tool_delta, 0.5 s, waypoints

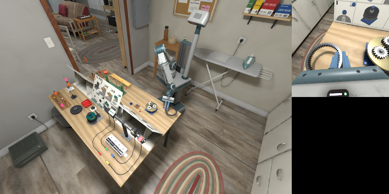R 187 933 737, -23 66 -71, -95 0 31, 10. Base. Camera 1811, -1 72 69, 100 1 0

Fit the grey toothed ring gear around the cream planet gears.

R576554439507500494490 B500500500
